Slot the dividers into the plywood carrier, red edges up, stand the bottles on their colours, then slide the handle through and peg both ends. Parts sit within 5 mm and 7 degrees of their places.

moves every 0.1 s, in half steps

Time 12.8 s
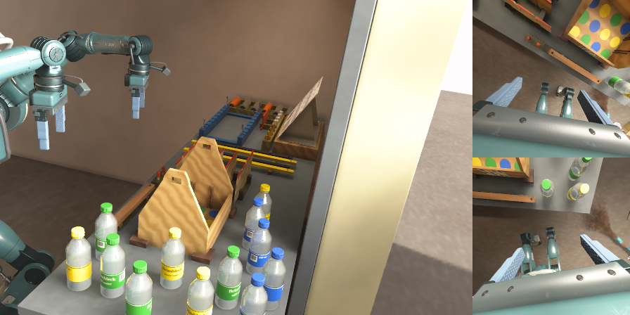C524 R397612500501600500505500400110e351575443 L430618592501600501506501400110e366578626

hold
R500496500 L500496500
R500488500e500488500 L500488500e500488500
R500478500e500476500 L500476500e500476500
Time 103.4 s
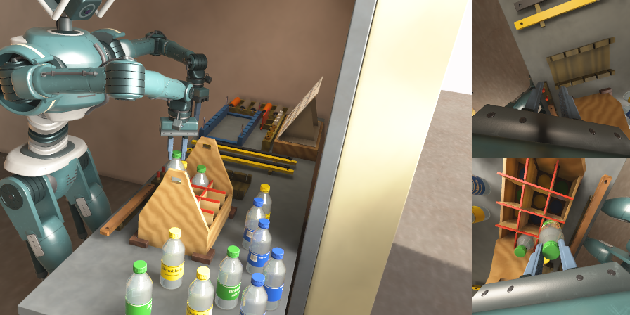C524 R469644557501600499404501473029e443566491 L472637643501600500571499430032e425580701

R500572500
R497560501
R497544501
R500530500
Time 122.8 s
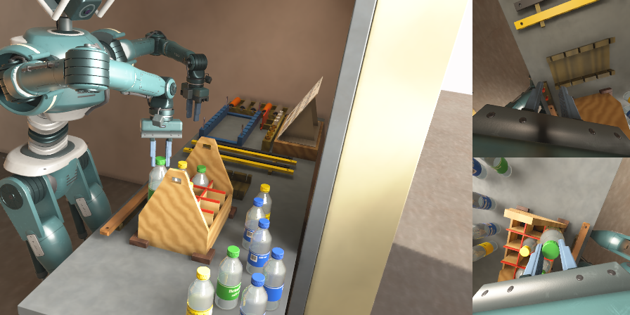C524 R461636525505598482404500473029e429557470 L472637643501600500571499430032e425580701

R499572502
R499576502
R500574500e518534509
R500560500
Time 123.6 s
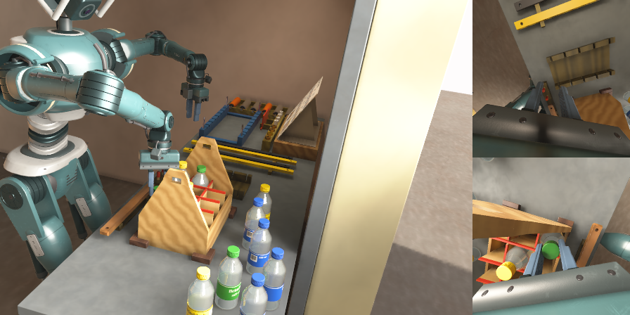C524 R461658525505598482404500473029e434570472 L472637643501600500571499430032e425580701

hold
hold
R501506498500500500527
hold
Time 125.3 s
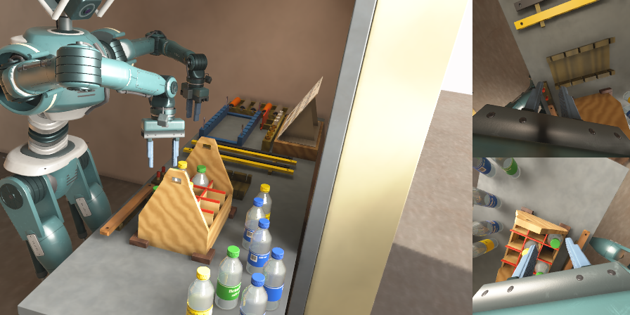C524 R464630518507598483407500462056e426556466 L472637643501600500571499430032e425580701

R539446426500488500500
R545468415500488500500
R547488407500486500500
R546502405498486499500
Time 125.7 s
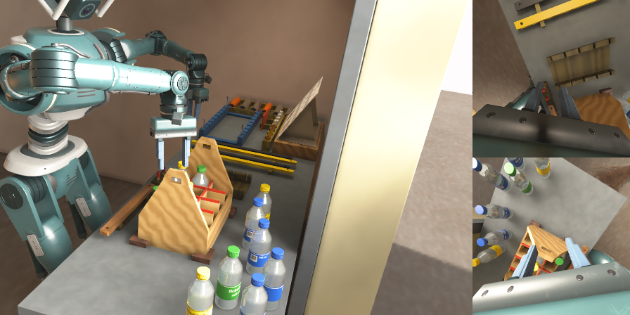C524 R474624500508598484411500454056e417557458 L472637643501600500571499430032e425580701

R543514405498486499500
R543522407500486500500e483520482
R543532407500488500500e487518486
R542536409498488499500e493526487
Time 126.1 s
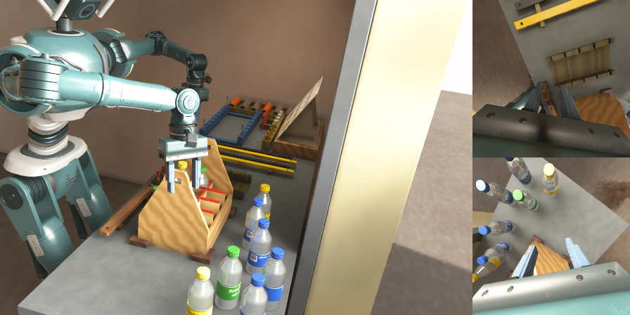C524 R483629479509598485416499445056e413561453 L472637643501600500571499430032e425580701

R538540411498486499500e498530490
R537546413500486500500e499528493
R536548415500486500500
R536548415498486499500
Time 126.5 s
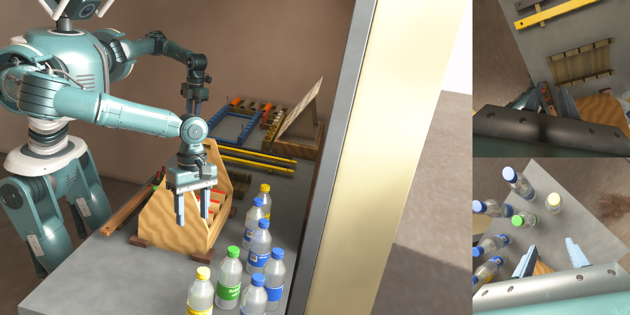C524 R490638462510598485422499438056e413568452 L472637643501600500571499430032e425580701

R535550417498486499500
R535548421501488498500
R531540433501490498500
R525532445498490499500
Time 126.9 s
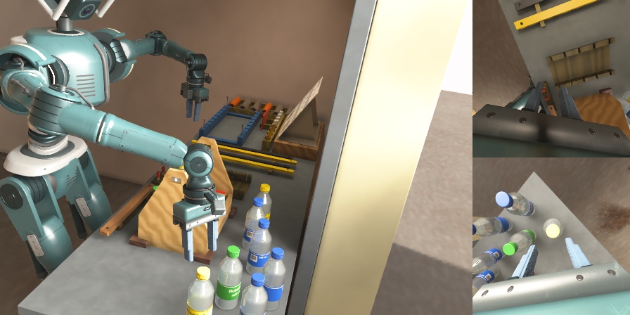C524 R497648444512598486428499430056e417576454 L472637643501600500571499430032e425580701

R517522464
R511514479
R505506491500498500500
hold
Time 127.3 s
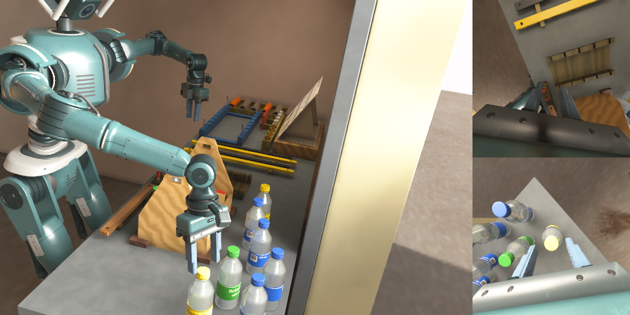C524 R499651439512598486430498429056e420579456 L472637643501600500571499430032e425580701

hold
R501518498
R504536497
R503544499
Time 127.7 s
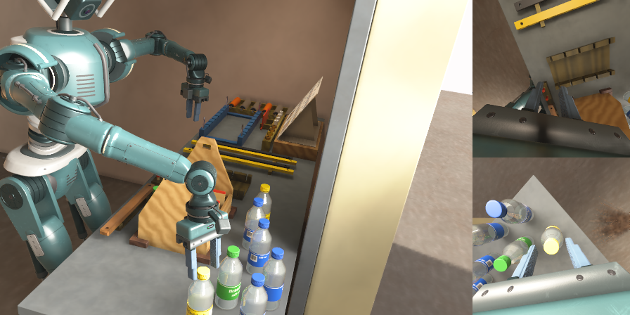C524 R499656439512598486430498428056e421581456 L472637643501600500571499430032e425580701

R500536500
R499522502
hold
hold
R500500500
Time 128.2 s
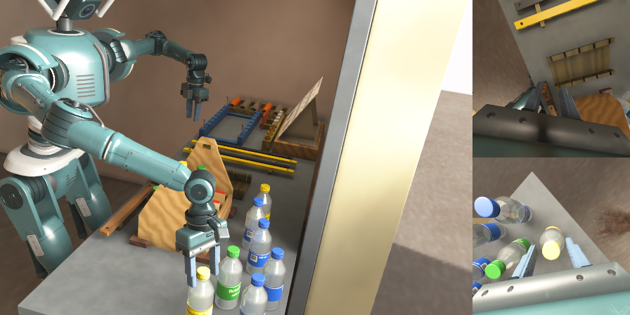C524 R499660439512598486430498428056e422584457 L472637643501600500571499430032e425580701

R500500500501500498468
hold
hold
hold
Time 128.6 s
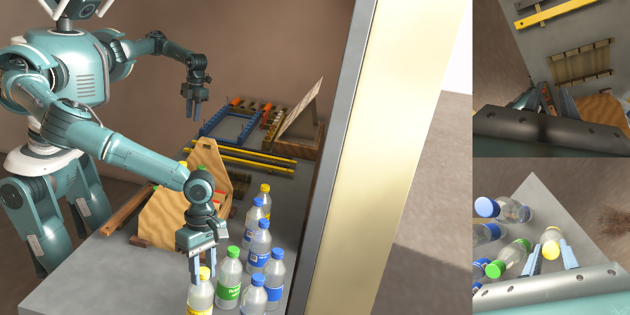C524 R499660439513598487430499428033e421584457 L472637643501600500571499430032e425580701

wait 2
R500498500
R500486500499500502493
R500466500
R501434507
